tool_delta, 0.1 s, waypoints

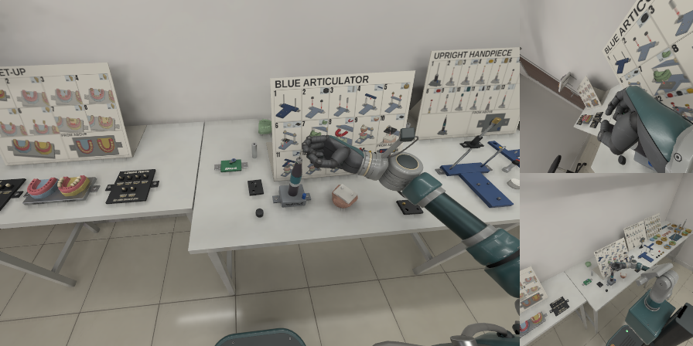R 106 345 357, -95 0 -31, -31 0 95, 3, tips 18 34 106, 18 60 108, 6 44 75, -10 40 66, -21 39 60. Base. Head -6 49. Camera 518, 0 75 66, 100 0 0

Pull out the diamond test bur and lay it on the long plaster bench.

R500499504500500500501t500499500i500500500m500500500r500500500l501500500 B500501500 E504501
